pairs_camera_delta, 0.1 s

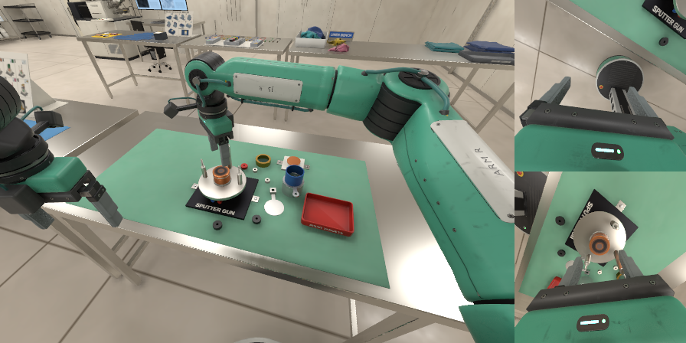R -105 -50 559, 0 74 67, -51 -58 63, 70. L -307 83 347, 0 74 68, 100 -2 2, 110. Camera 503, 0 -74 -68

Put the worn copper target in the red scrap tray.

R: position x=-3 y=+30 z=+24 rotation rx=-0.3 ry=+0.2 rz=+0.2 | L: position x=+0 y=+0 z=+0 rotation rx=+0.1 ry=-0.1 rz=+0.0
